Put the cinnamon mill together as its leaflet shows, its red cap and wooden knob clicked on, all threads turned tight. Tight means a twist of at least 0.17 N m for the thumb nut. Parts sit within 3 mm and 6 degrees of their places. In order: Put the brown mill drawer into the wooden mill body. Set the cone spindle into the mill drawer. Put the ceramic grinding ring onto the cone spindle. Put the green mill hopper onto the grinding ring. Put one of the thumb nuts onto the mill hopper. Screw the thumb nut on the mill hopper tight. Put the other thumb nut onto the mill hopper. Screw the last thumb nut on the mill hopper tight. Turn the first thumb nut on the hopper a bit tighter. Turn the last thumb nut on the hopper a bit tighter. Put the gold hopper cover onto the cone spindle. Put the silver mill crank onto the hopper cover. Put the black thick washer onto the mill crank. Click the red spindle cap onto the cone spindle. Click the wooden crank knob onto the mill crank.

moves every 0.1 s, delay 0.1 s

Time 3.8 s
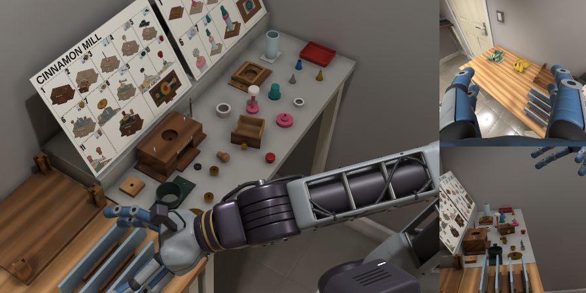C549 R459689354410544498494494600126t518426647i518574647m482574647r482426647e608651370

hold
R501502504500502499500t500504500i500496500m500496500r500504500
R502504510499504498500t500507500i500493500m500493500r500507500
R498508522498508496500t500510500i500491500m500491500r500509500
R492511534497512493500t500510500i500490500m500490500r500510500
R482513544497515491500t500508500i500490500m500490500r500510500
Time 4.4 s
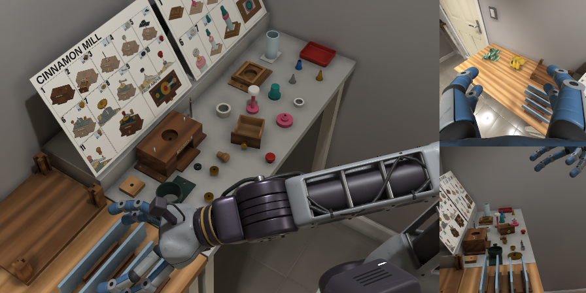C549 R458691360412548504502496600113t518435647i518565647m482565647r482435647e607650368

R474512550496517491500t500506500i500489500m500489500r500511500
R473514555496518491500t500505500i500489500m500489500r500511500
R480516559495520491500t500506500i500489500m500489500r500511500
R489518561494520491500t500507500i500489500m500489500r500511500
R494520562494520491500t500508500i500489500m500489500r500511500
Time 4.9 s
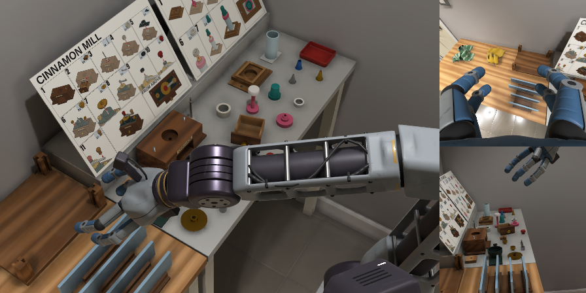C549 R449698384424561522529501596089t518445647i518550647m482550647r482450647e589644360

R498520562494520491500t500508500i500489500m500489500r500511500
R501521562494520491500t500508500i500489500m500489500r500511500
R505521561493519492500t500508500i500489500m500489500r500511500
R508523561493519492500t500508500i500488500m500488500r500512500
R512523560493519492500t500509500i500489500m500489500r500511500
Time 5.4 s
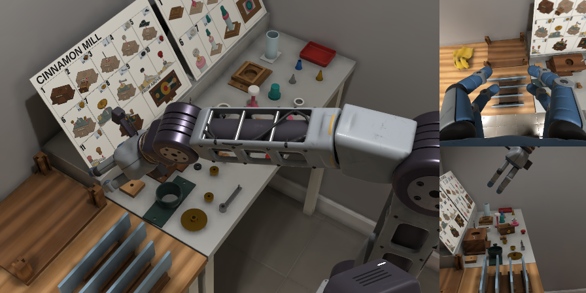C549 R449709416445575536559505580060t518458647i518534647m482534647r482466647e569641360

R515524559492519493500t500510499i500494499m500494499r500506499
R519524557492519493500t500511500i500496500m500496500r500504500
R522525556492519493500t500511500i500498500m500498500r500502500
R525525554492519494500t500504499i500491498m500491498r500509498
R528525553491518495500t500514495i500477491m500477491r500523491
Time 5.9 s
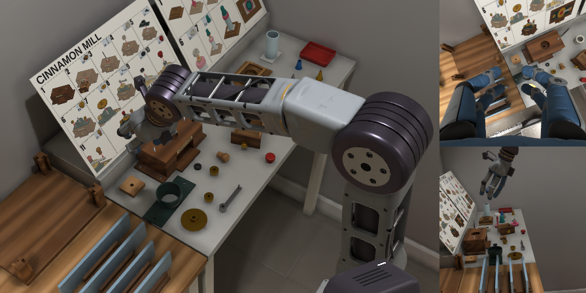C549 R459723449470587538585507553032t518475647i518523647m482523647r482477647e553642370

R531525551491518495500t500501500i500499500m500499500r500501500
R534526549491518495500t500500501i500508502m500508502r500492502
R537527547491518495500i500513504m500513504r500487504
R539527545491517496500t500499501
R541527542491517497500
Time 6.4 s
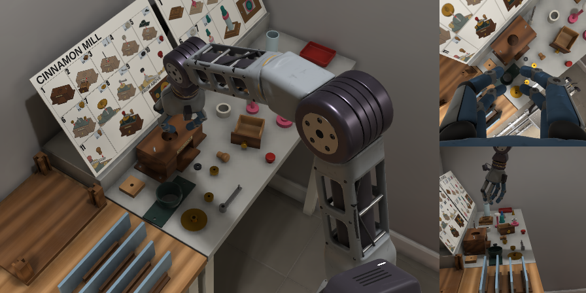C549 R478737474488595528597506522027t518478646i518521646m482521646r482479646e543645386

R544527540490517497500
R547527535490517497500
R550527528491516498500
R550525523492515498500
R547524521492514498500
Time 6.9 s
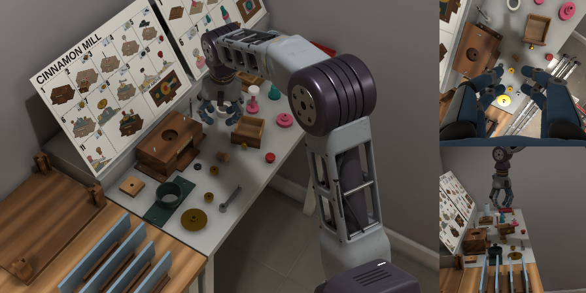C549 R502751492498599513600504492028t518478647i518522646m482522646r482478646e542652404

R537520520493512499500
R525516519494510499500
R514511516496507499500
R508507512497504500500
R504503506499502500500
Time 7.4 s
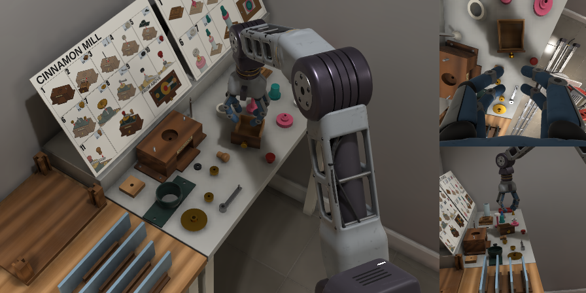C549 R517760501500600502597500474028t518478647i518522646m482522646r482478646e544658417

R502502503
hold
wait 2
R499502500
R498509501e498508501
R498517501e497516501
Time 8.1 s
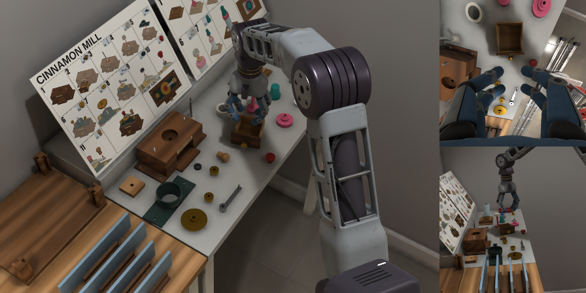C549 R517760502501600502596500473028t518478647i518522646m482522646r482478646e544659419

R499525501e496521501
R501527500e497521502
R500526500e497520502
R500522499e498519500
R501521499e498519500
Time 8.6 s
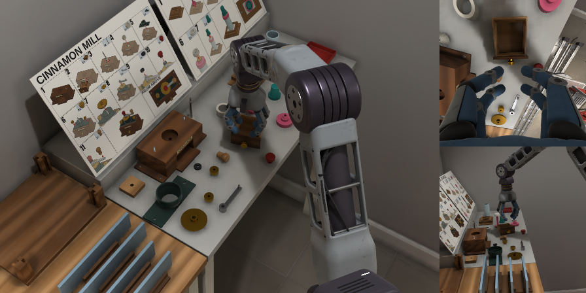C549 R517773502501600502596500473028t518478647i518522646m482522646r482478646e543669420

R501520499e499519499
R501514500e499517498
R501506500
hold
hold
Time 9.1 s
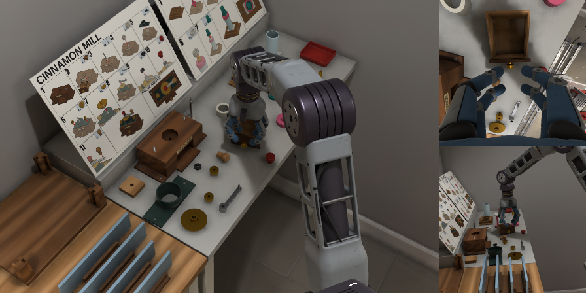C549 R517780502501600502596500473028t518478647i518522646m482522646r482478646e542677420

hold
hold
R497509497
R495518496500500501500
R495523496
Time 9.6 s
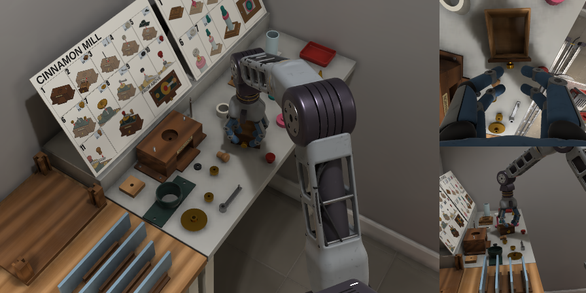C549 R517783501501600502596500473028t518478647i518522646m482522646r482478646e542677420

R497522497
R498521498
R499517499
R499510500
hold
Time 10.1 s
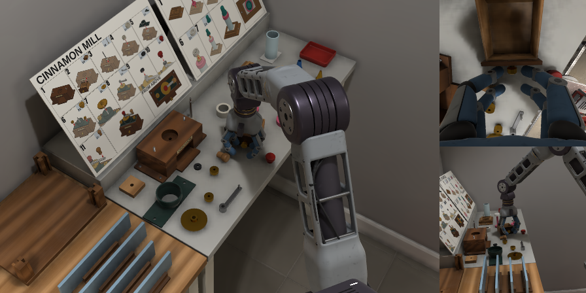C549 R515793500500600502596501473028t518478647i518522646m482522646r482478646e540679423

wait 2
Rt500504500i500497500m500497500r500503500
Rt500507500i500494500m500494500r500506500
Rt500510500i500491500m500491500r500509500
Rt500505500i500491500m500491500r500510500
Rt500505500i500495500m500495500r500505500
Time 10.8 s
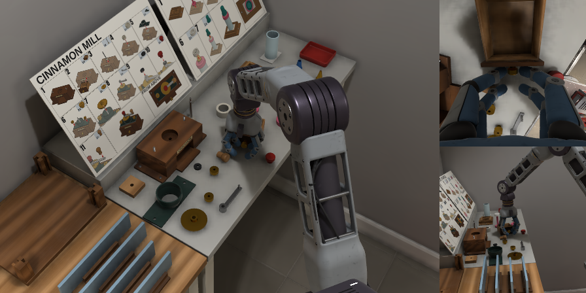C549 R515793500500600502596501473016t518484647i518517646m482517646r482483646e540680424

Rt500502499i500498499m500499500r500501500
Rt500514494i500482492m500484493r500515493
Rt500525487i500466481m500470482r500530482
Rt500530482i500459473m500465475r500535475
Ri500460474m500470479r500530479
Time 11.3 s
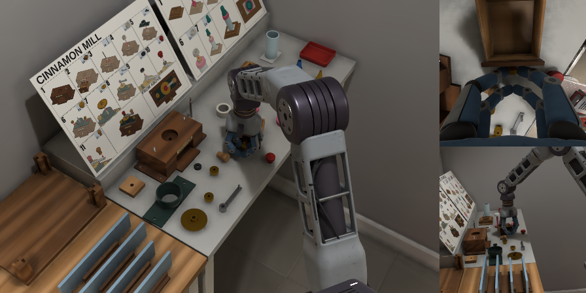C549 R515793500500600502596501473011t518487646i518514646m482505643r482495643e540680424

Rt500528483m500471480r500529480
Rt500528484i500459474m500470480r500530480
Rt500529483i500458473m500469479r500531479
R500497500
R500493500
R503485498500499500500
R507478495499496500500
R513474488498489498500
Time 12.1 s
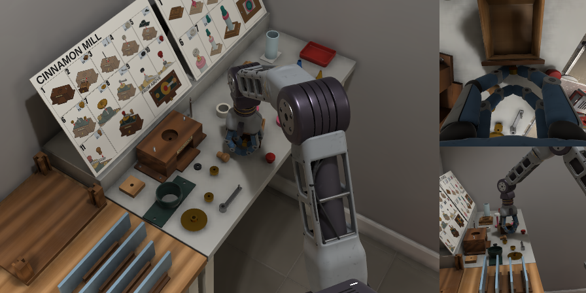C549 R515791500500600502596501473010t518488646i518514646m482505643r482495643e541679422

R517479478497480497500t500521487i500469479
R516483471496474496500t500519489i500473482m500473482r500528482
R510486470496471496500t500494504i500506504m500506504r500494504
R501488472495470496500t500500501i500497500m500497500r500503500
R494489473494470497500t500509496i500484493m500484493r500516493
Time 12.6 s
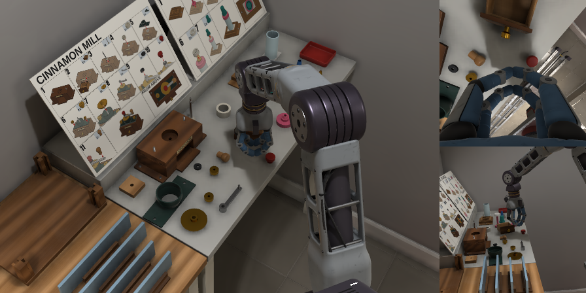C549 R522781490504600498600496503000t518495643i518505643m482505643r482495643e544672412

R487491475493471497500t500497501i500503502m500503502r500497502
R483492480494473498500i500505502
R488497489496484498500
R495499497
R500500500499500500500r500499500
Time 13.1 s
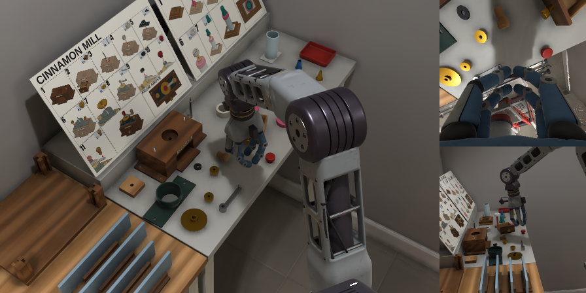C549 R517776478512599493585494553003t518490646i518509646m482509647r482491647e542670405

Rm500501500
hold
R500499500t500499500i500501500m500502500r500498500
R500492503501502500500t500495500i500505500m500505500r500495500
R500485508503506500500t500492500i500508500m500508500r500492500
